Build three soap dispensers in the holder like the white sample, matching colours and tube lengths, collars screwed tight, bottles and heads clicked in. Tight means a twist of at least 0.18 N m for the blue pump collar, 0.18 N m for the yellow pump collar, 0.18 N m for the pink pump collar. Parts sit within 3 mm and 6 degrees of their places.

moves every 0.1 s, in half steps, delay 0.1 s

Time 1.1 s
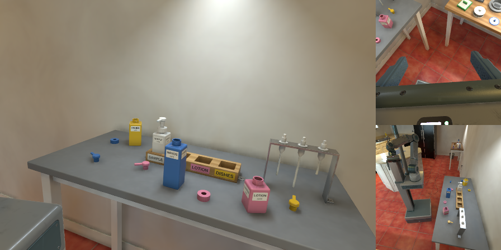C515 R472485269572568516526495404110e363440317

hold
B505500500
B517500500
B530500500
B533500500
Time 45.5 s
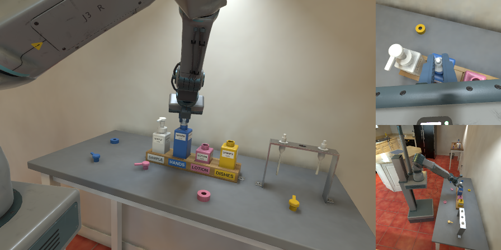C515 R501547447498569573600500503012e496459330

hold
R500500500500500500522
hold
R500500500
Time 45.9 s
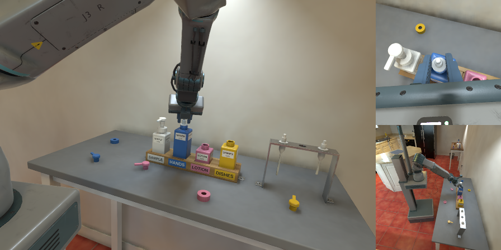C515 R501547447498569572600500503034e495459330

hold
R500484500
R500458500
R508436496
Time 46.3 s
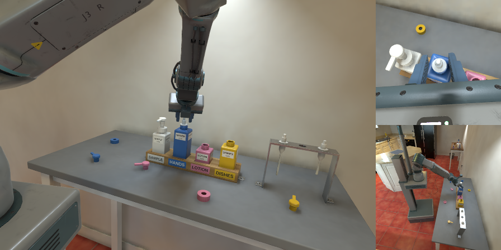C515 R501543447498569572600500503034e495459328

R523424490500502500500
R548436482500508500500
R575462471502516501500
R591484463502518501500
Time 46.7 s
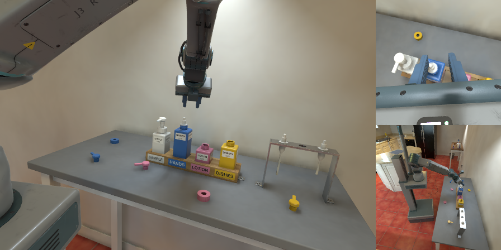C515 R510530443503569573600500496034e496458318

R598500458500520500500e507506469
R598506458500520500500e505504478
R598506461500520500500e506510479
R599508459500522500500e511516480
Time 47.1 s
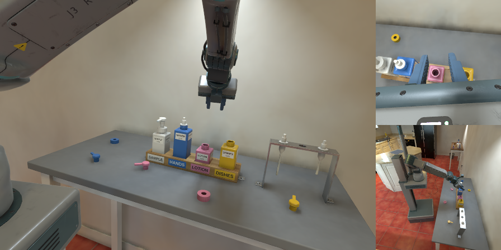C515 R532531434513569572598500482034e498461313

R599508457500522500500e511516483
R596508457501520498500
R598508458501520498500
R598508458498522499500
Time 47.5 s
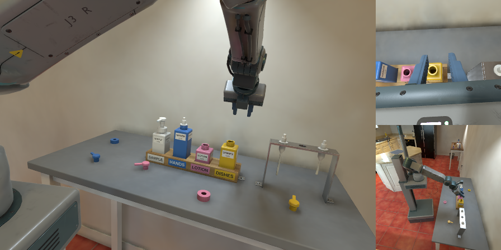C515 R553533424524568569594500467034e501465309

R598508458498522499500
R590508462500518500500
R580508464500516500500
R565512470501514498500
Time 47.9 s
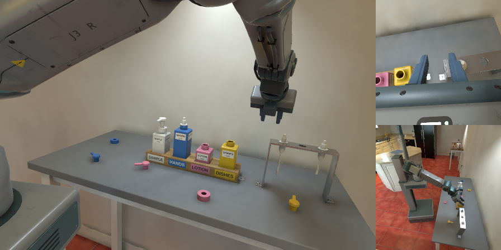C515 R573535416533569565589500454034e504471308

R543516481501510498500
R524516489500506500500
hold
hold
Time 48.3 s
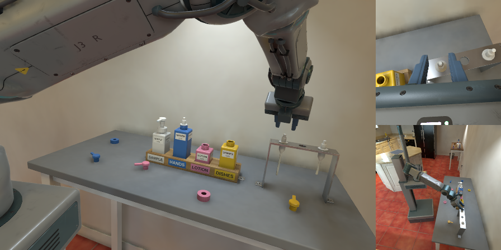C515 R580537413537568563586500449034e506473308

R499498502
hold
R502514501
R503536503
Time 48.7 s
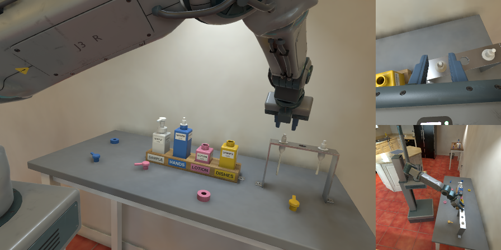C515 R580538413537568563586500449034e506474309

R506546505
R506540505
R503526503
R500510500
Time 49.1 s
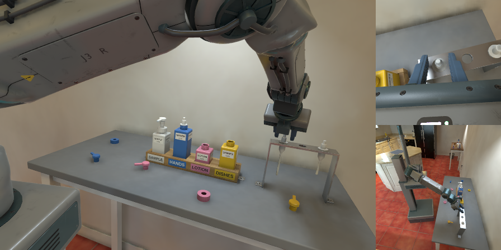C515 R581547414537568563586500450034e508478310

hold
hold
hold
R500500500500500500466
hold
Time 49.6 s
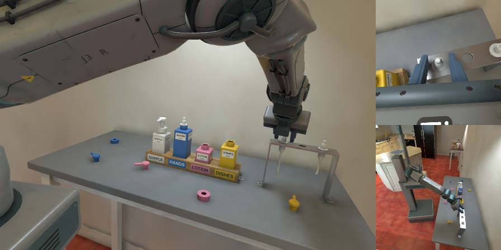C515 R581547414537568563586500449034e508478310

hold
hold
R500484500
R500458500
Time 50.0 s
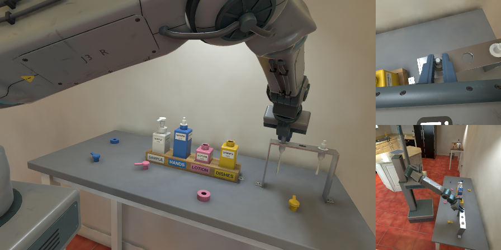C515 R581546414537568563586500450012e508478310

R500430500e484466497
R500410500e480460499
R500398500e480464496
R500394500e480466496
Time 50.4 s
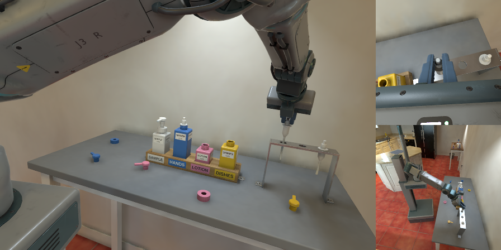C515 R581528414537568563586500449012e504470310

R487400507500496500500e483470496
R462416518500488500500e485476496
R439444528500478500500
R424470534500468500500
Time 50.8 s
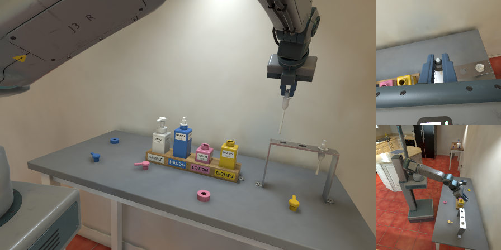C515 R573510417531568566590500457012e501465309

R417490539500464500500
R413500541500462500500
R412512539500462500500
R417522536502464501500
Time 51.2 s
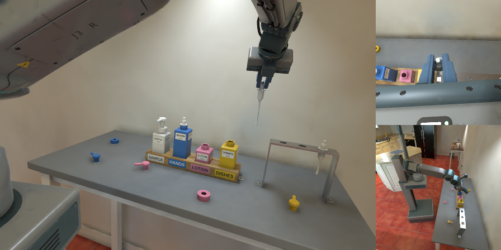C515 R555510426512569572599500483012e503469307

R431536529502468501500
R447548521500474500500
R467550515500484500500
R484544507
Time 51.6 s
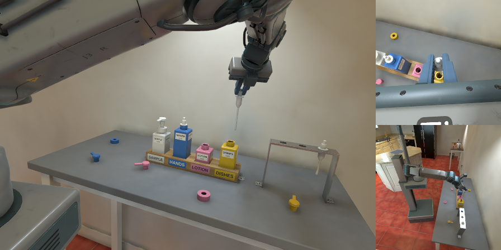C515 R543519431499568573600500502012e507476307

R493530502
R497512500500500500500
hold
hold
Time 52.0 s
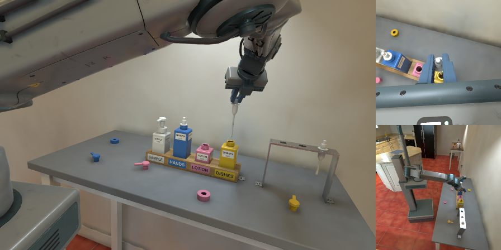C515 R542523431498568573600500503012e507478307

R501518498
R503538500e504510498
R503556500
R500566500
